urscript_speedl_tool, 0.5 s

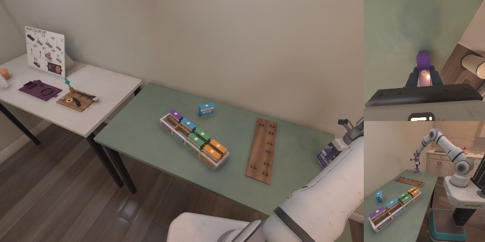R 685 700 416, 0 100 1, 100 0 8, 29. Base. Camera 1588, 0 74 67, 100 0 0

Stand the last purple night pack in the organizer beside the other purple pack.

speedl(in_tool([0.035, -0.079, -0.106, -0.01, 0.00, -0.11]), a=5)
rq_move(190)
set_base([0.000, 0.000, 0.000])
